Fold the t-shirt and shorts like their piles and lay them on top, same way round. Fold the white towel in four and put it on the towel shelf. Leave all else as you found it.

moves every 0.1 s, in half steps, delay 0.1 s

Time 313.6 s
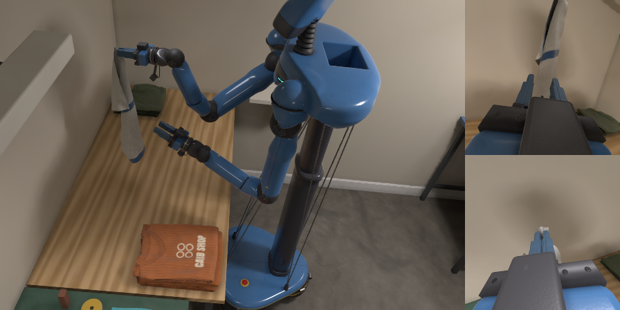C541 R410690610404510525525500597005e504753611 L449763590411469533535500594036e570794532

hold
hold
hold
hold
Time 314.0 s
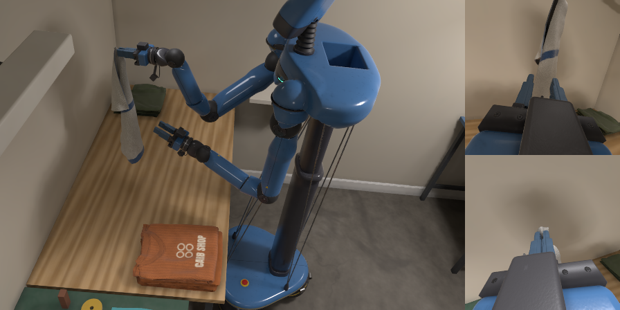C541 R410690610404510525525500597005e504753611 L449763590411469533535500594036e570794532

hold
hold
hold
hold
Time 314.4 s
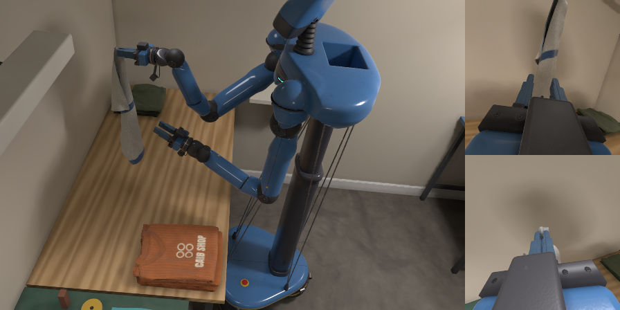C541 R410690610404510524525500597005e504753611 L449763590411469533535500594036e570794532

hold
hold
hold
hold
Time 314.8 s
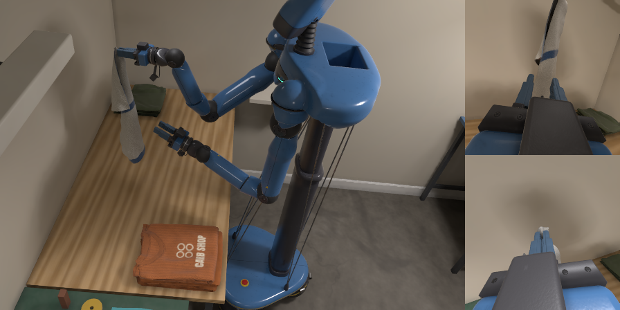C541 R410690610404510525525500597005e504753611 L449763590411469533535500594036e570794532

hold
hold
hold
hold
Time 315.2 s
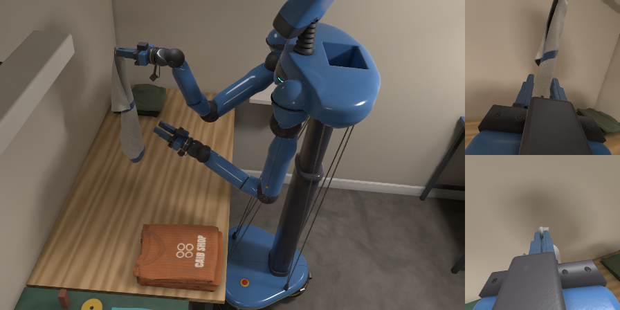C541 R410690610404510525525500597005e504753611 L449763590411469533535500594036e570794532

hold
hold
hold
hold
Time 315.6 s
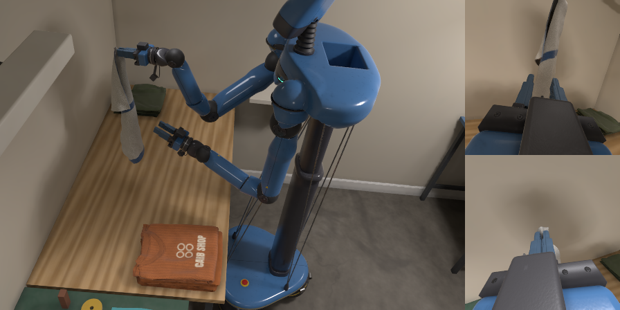C541 R410690610404510525525500597005e504753611 L449763590411469533535500594036e570794532

hold
hold
hold
hold
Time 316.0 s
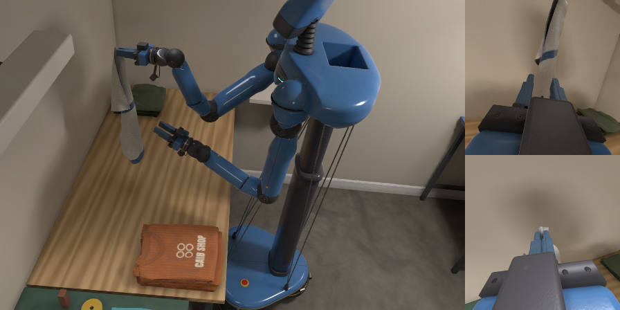C541 R410690610404510524525500597005e504753611 L449763590411469533535500594036e570794532

hold
hold
hold
hold
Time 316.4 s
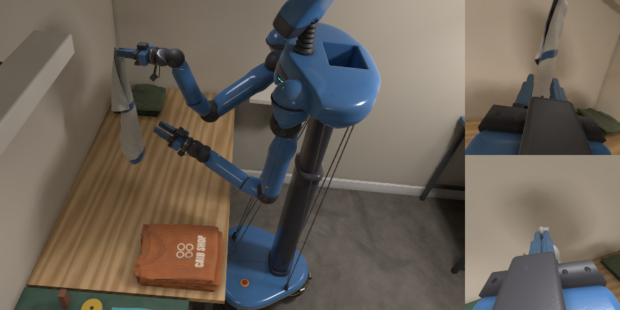C541 R410690610404510525525500597005e504753611 L449763590411469533535500594036e570794532

hold
hold
hold
hold
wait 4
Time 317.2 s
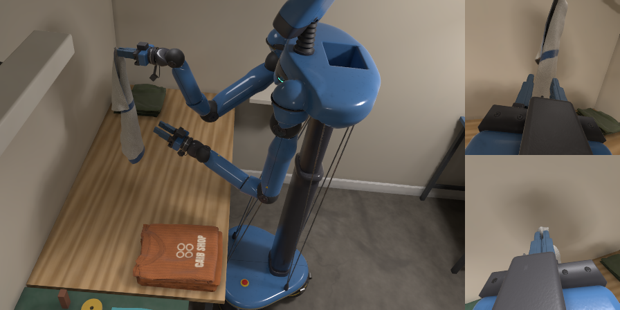C541 R410690610404510525525500597005e504753611 L449763590411469533535500594036e570794532

hold
hold
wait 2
R502500501 L501500498
R502510501e500512500 L501510498e500512500
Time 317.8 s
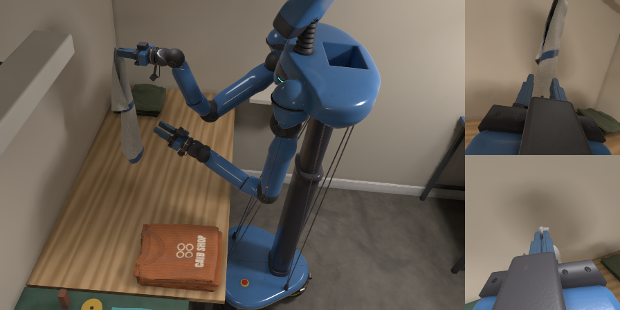C541 R410690610404510525525500597005e504753611 L449763590411469533535500594036e570794532

R500526500e500526500 L500526500e500528500
R500540500e500540500 L500542500e500538500
R500548500e504546502 L500550500e501540498
R500548500e504546502 L500548500e501540498
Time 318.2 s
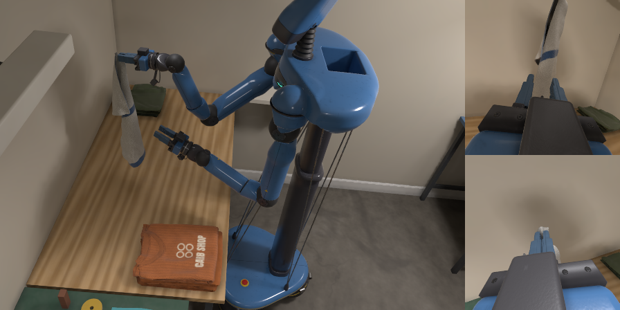C541 R411697610404510524525500597005e504759611 L449770590411469533535500594036e570799532

R500540500e502542501 L502542501e500540500
R503536499e500538500 L502538501e500540500
R503536499e500538500 L500538500e500540500
R502538501e500538500 L500538500e500540500
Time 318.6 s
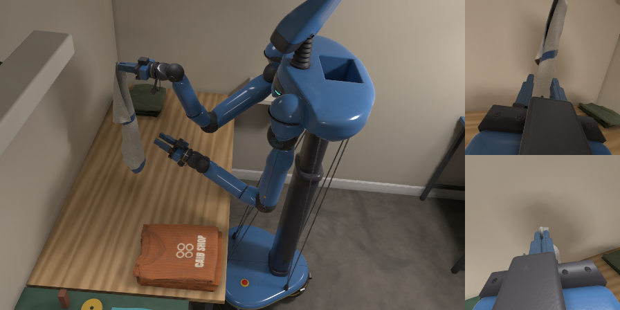C541 R411708610404510524525500597005e505771611 L449780590411469533535500594036e570810532

R500532500e496534500 L500532500e500540500
R500516500e492520498 L500518500e499532502
hold
hold
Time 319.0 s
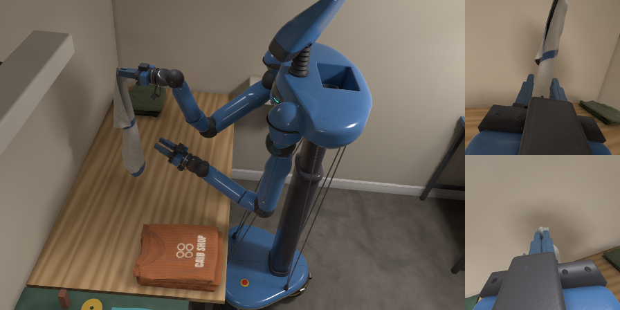C541 R410712610404510524525500597005e504776611 L448785590411469533535500594036e570816532

hold
hold
hold
R504502531501498498500 L505506496498500495500
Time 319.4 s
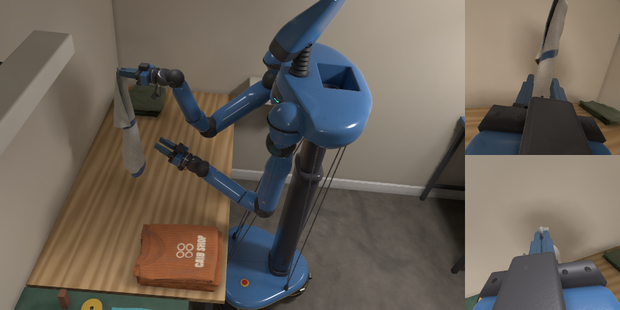C541 R411712610404510524525500597005e504776611 L449785590411469533535500594036e570816532

R507502563 L508512493497500489500
R509502573500498500500 L509514496497500489500
R509502573500498500500 L508514498497500489500
R510506571 L509516496495500488500
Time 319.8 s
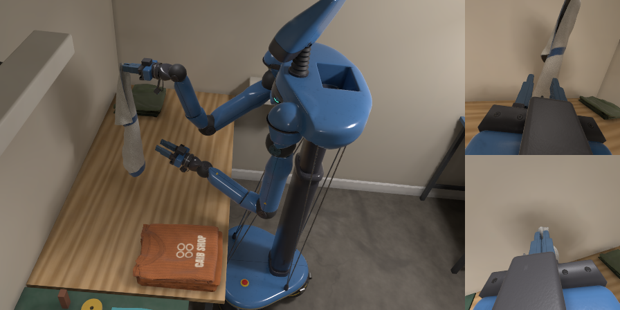C541 R412713623403511523523500597005e503778618 L450788588409476534535499594036e572816531

R508508566501498498500 L509516496495500488500
R508506561 L507516495497500489500
R509506564498498499500 L507514495496500491500
R510510566498498499500 L506514497495500488500
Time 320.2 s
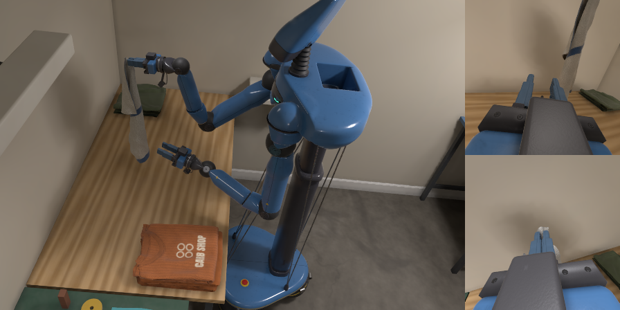C541 R414715637403512521522499598005e503780628 L452791587407485534535499594036e574816530

R509512568501498498500 L507514499495500488500
R510512571501498498500 L508516498497500489500
R510516571 L508516498497500489500
R511518565498498499500 L506514497495500488500
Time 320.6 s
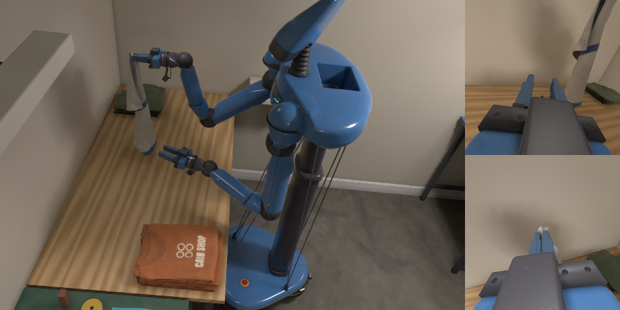C541 R416718653403513520520499598005e504783639 L453795587406494535535499594036e576816529

R508520557 L505514498495500488500
R507524542500498500500 L504516497497500489500
R504526527501498498500 L504516497497500489500
R502526513 L504514497497498489500
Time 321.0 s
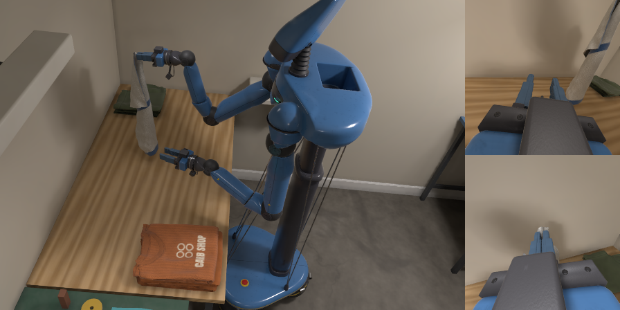C541 R418723665403514518518500598005e509787649 L454799586406505535535500594036e577816528

R500532500499500497500 L503514499497500489500
R501536494499500497500 L502516501497500489500
R500540491499500497500 L503516499494500490500
R501542489499500497500 L500516500496500491500
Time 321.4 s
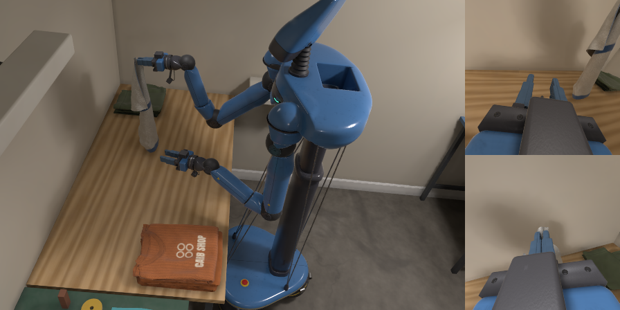C541 R418730665403516518518500598005e512791649 L455802586407512534534500594036e577816528

R501546489499500497500 L500516500498500492500
R500546484500500496500 L500516500498500495500
R499546477500500496500 L500516500498500495500
R499546468499500497500 L502516501497500494500
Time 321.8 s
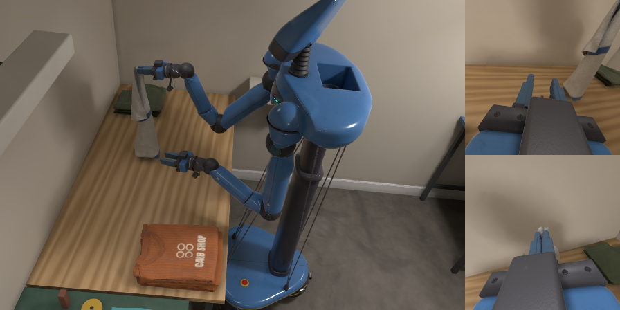C541 R417741662403519518518499598005e518796646 L455806587408518534535500594036e576816528

R500550462498500495500 L501514503497500494500
R500550457 L501514503499500493500
R498548456500500496500 L501516503499500493500
R499546454500500496500 L501516503497500494500
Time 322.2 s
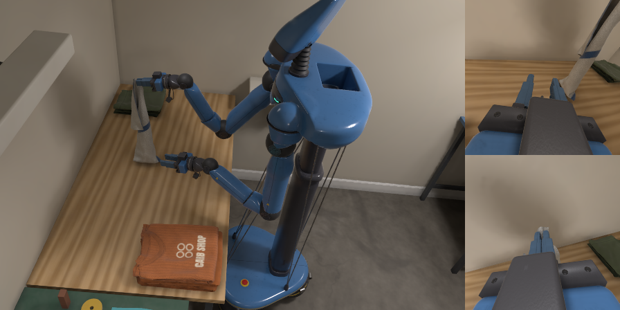C541 R417752653404522518518500598005e524801641 L455809587409523534534499594036e576816529

R499542454498500495500 L501516503497500494500
R499538454 L500516504498500495500
R499536454499498497500 L500516504498500495500
R500536453 L500516504497500494500
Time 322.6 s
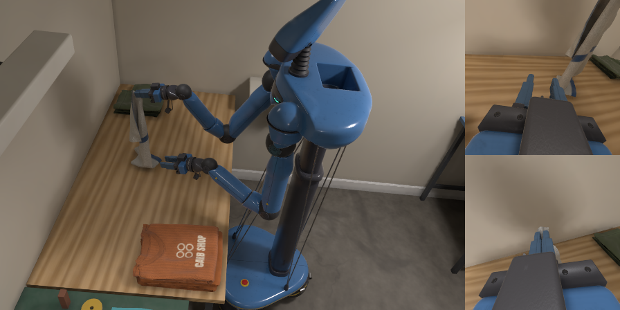C541 R417762641405525517517500598005e529804636 L455813588410529533534500594036e574816529

R499534452499500497500 L501516507497500494500
R499532452 L501516507499500493500
R499532452499500497500 L500516504499500493500
R499528452 L500516504497500494500
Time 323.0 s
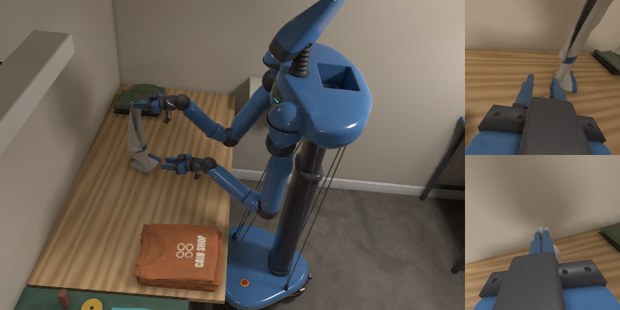C541 R416769632405527517518500598005e532805632 L455817589412533533534499594036e573816530

R499524454499500497500 L499516506497500494500
R499520459500500496500 L499516506497500494500
R498516465 L499516506498500495500
R500514470 L498516508499500493500
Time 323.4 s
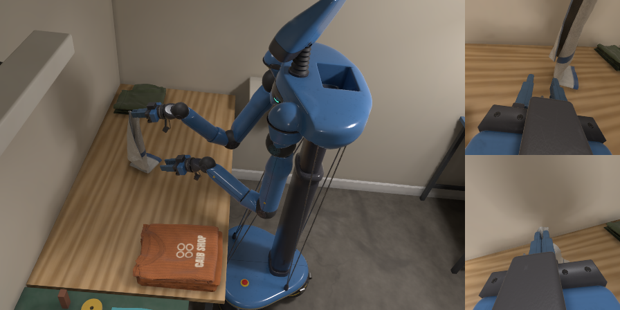C541 R416775621406529517518499598005e533806628 L454821591413539532534500594036e572816531

R501510473499500497500 L500516509498500492500
R501508478 L500516509497500494500
R500504482499498497500 L498516508498500495500
R499502488 L500510504
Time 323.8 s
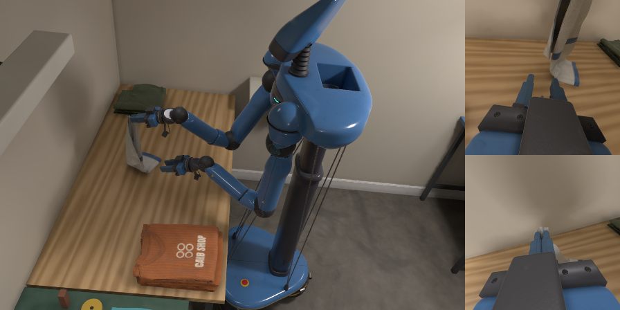C541 R416777617406531517518500598005e533805626 L454824592415543531534500594036e570816532

R500500496500500500500
hold
hold
hold
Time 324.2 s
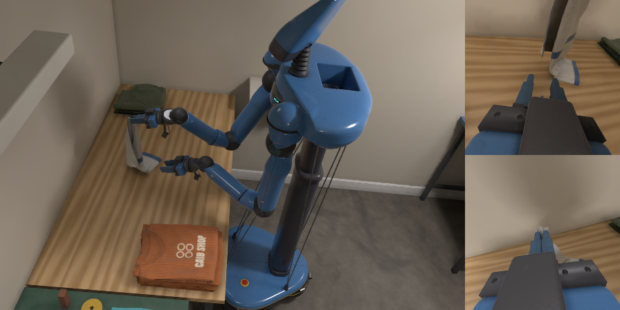C541 R416777616406531517517500598005e533805626 L454825593416544531534500594036e569816532

R500498500
hold
hold
hold
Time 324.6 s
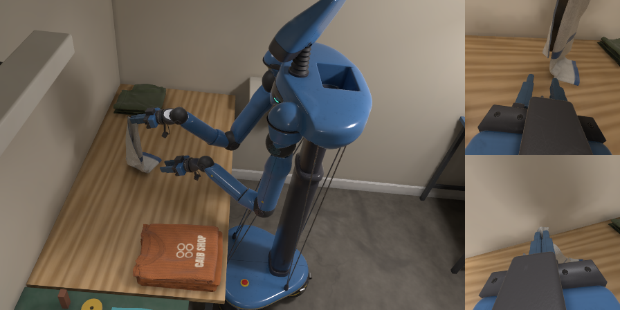C541 R416777616406531517517500598005e533805626 L454825593416544531534500594036e569816532

hold
hold
hold
hold
